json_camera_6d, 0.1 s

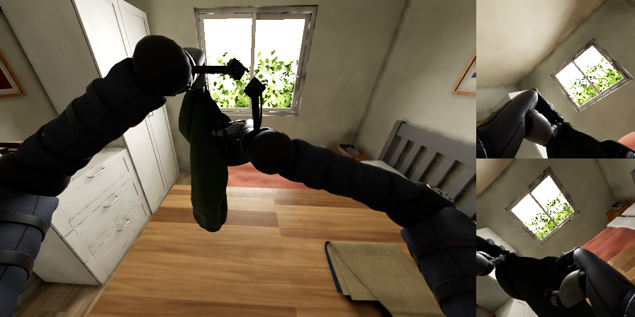R -44 -80 448, -80 -8 60, 58 -39 72, 38, tips 15 21 125, 21 73 125, 4 73 125, -12 73 122, -28 76 109. L -98 -197 431, -4 17 99, 3 99 -17, 0, tips 14 -36 122, 21 -46 124, 4 -47 126, -12 -47 122, -27 -49 110. Base. Head 3 29. Camera 666, 0 -88 -48
{"right": {"position": [-0.044, -0.080, 0.448], "rotation": [-0.178, -0.917, -0.358, 0.575, -0.392, 0.718], "gripper": 0.038, "thumb": [0.015, 0.021, 0.125], "index": [0.021, 0.073, 0.125], "middle": [0.004, 0.073, 0.125], "ring": [-0.012, 0.073, 0.122], "little": [-0.028, 0.076, 0.109]}, "left": {"position": [-0.098, -0.197, 0.431], "rotation": [0.999, -0.022, 0.041, 0.029, 0.986, -0.165], "gripper": 0.000, "thumb": [0.014, -0.036, 0.122], "index": [0.021, -0.046, 0.124], "middle": [0.004, -0.047, 0.126], "ring": [-0.012, -0.047, 0.122], "little": [-0.027, -0.049, 0.110]}, "base": [0.000, 0.000, 0.000], "head": [0.051, 0.500]}

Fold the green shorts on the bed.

{"right": {"position": [-0.046, -0.087, 0.445], "rotation": [-0.177, -0.917, -0.359, 0.575, -0.392, 0.718], "gripper": 0.037, "thumb": [0.015, 0.020, 0.124], "index": [0.021, 0.074, 0.125], "middle": [0.004, 0.073, 0.125], "ring": [-0.012, 0.073, 0.122], "little": [-0.028, 0.075, 0.109]}, "left": {"position": [-0.098, -0.197, 0.430], "rotation": [0.999, -0.021, 0.041, 0.028, 0.986, -0.165], "gripper": 0.000, "thumb": [0.020, -0.068, 0.105], "index": [0.018, -0.026, 0.113], "middle": [0.005, -0.036, 0.119], "ring": [-0.012, -0.047, 0.122], "little": [-0.027, -0.048, 0.110]}, "base": [0.000, 0.000, 0.000], "head": [0.051, 0.501]}
